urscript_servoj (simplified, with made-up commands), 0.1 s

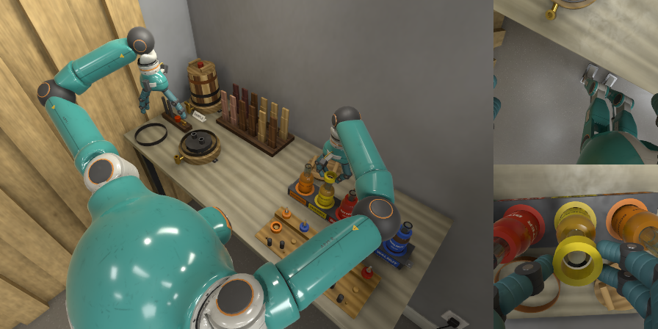R joints 100 41 -70 68 93 -94 -41, 574 -111 1004, 0 1 -100, 0 100 1, 33, tips 0 -25 145, 12 25 146, -12 24 146. L joints 123 111 -79 116 -60 110 -29, 306 399 1173, 0 0 -100, 42 -91 0, 126, tips 0 75 145, 12 -74 147, -12 -74 147. Torso joints 468. Base. Camera -46 -370 1726, 47 51 -72, 70 -72 -5
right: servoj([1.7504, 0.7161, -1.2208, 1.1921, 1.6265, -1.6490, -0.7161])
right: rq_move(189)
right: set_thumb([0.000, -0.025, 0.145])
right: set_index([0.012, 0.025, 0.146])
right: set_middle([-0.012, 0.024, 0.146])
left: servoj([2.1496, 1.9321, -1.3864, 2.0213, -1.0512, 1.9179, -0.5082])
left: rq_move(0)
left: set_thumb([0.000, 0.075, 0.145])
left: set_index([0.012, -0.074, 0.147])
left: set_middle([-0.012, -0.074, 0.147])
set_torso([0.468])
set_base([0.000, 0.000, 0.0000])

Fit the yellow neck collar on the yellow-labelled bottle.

right: servoj([1.7423, 0.7109, -1.2269, 1.1951, 1.6155, -1.6427, -0.7119])
right: rq_move(218)
right: set_thumb([0.000, -0.009, 0.140])
right: set_index([0.012, 0.012, 0.143])
right: set_middle([-0.012, 0.011, 0.142])
set_base([0.000, 0.000, 0.0001])
